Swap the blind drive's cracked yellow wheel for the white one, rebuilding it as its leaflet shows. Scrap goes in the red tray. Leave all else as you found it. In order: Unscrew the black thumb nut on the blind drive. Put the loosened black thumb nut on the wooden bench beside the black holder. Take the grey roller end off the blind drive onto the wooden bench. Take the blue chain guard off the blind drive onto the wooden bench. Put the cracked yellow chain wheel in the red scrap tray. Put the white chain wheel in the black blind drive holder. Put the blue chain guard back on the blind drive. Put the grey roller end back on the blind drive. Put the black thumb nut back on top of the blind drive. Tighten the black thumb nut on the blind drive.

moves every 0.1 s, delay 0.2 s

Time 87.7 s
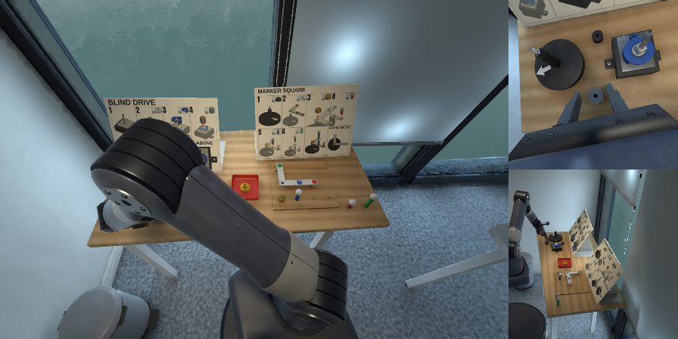C552 R410670335490588547598500521046e467552291 E486552

R501518499
R501515500
R500510500
R501505500
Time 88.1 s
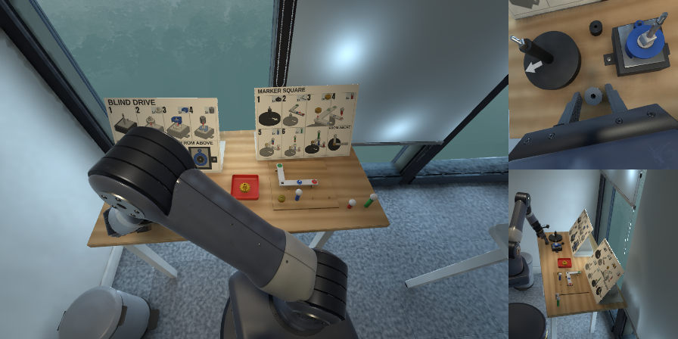C552 R410678335490588547598500521046e463556293 E486552

hold
hold
hold
R501499500500500500479
hold
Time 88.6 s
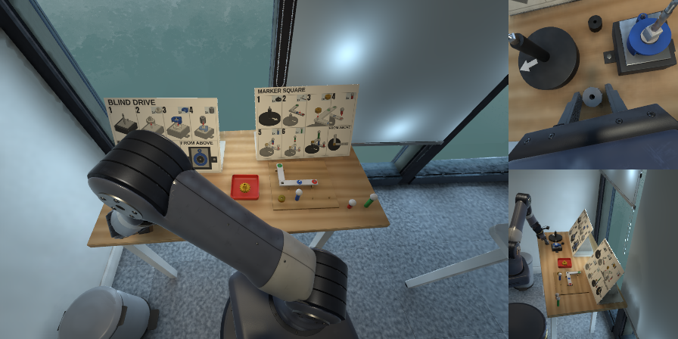C553 R415679331489588547598500522046e467556289 E486552

hold
hold
hold
R500499499500500500493
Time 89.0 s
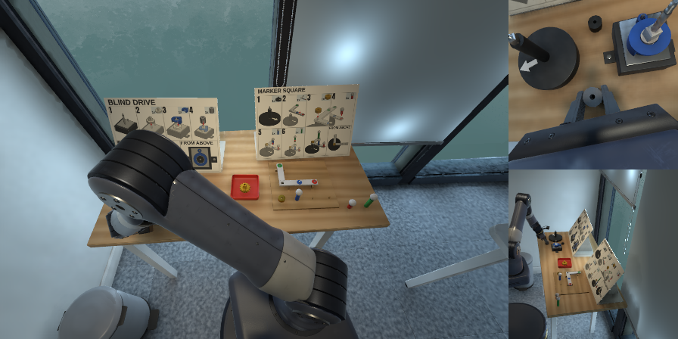C553 R415679331490588547598500522031e467556289 E486552

R500499499500500500504
R501500500
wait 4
R501490500
R502480501
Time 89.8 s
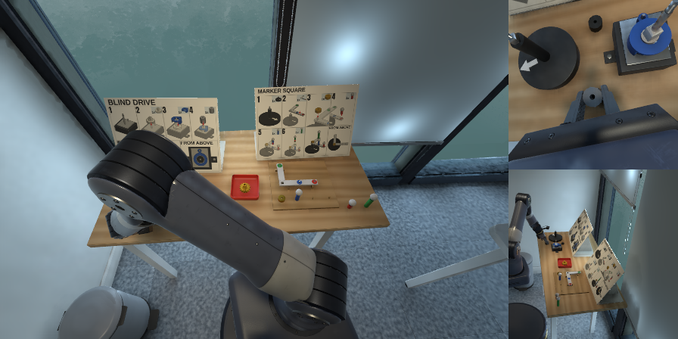C552 R410679335490588547598500521031e462557293 E486552

R506470504500499500500
R511464508500498500500
R519463516500496500500
R526466524500494500500
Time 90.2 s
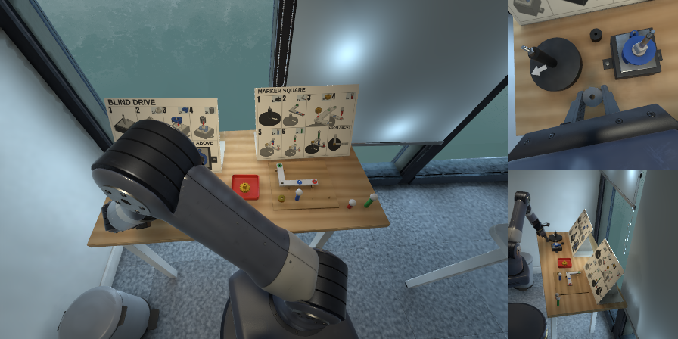C553 R417667333489588547597500523031e474549288 E486552

R530471527500493500500
R530474527501493500500
R527479524501494500500
R522486519500496500500
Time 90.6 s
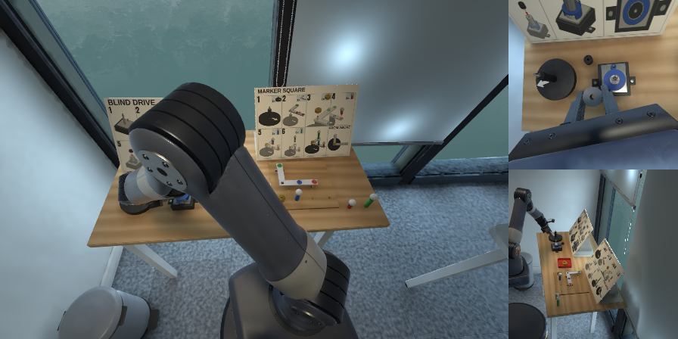C553 R428654344484588546594500533031e489539291 E486552

R515499513500497500500
R508511507
R504515503
R502513501
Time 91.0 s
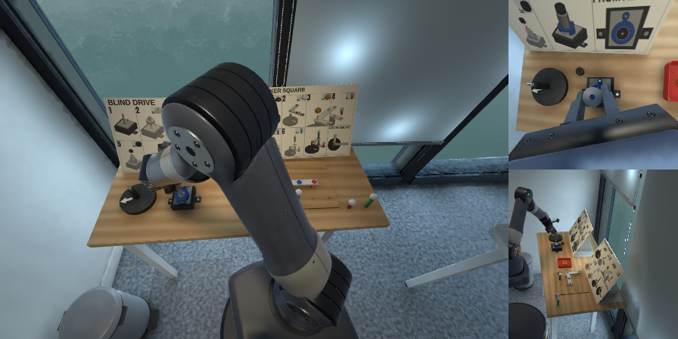C553 R434653350482588545593500538031e493538293 E486552

R501507500
R501502499
hold
hold
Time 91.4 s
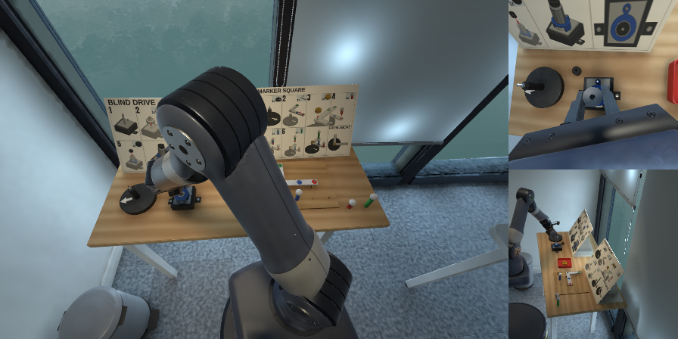C553 R435657350482588545593500538031e491539295 E486552

hold
R501501500
R501502500
R501504500
R501505500
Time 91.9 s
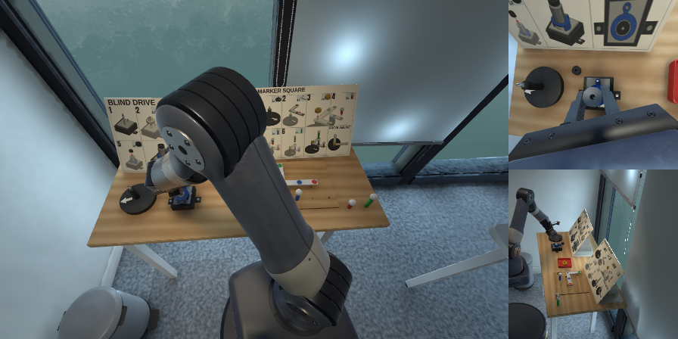C553 R435658350482588545593500537031e491540295 E486552

R501505500
R501504500
R501505500
R501505500
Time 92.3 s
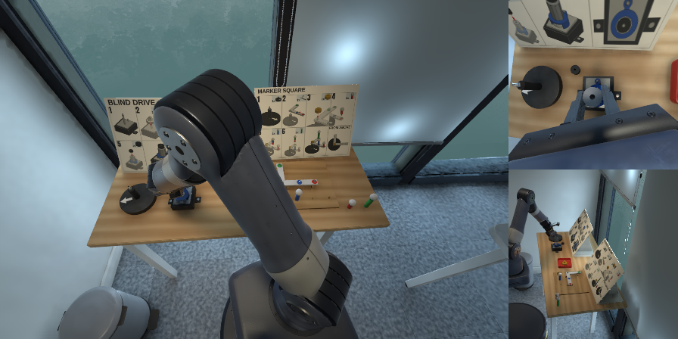C553 R435660350482588545593500537031e489541296 E486552

R501505500
R502505500
R502505500
R502505500
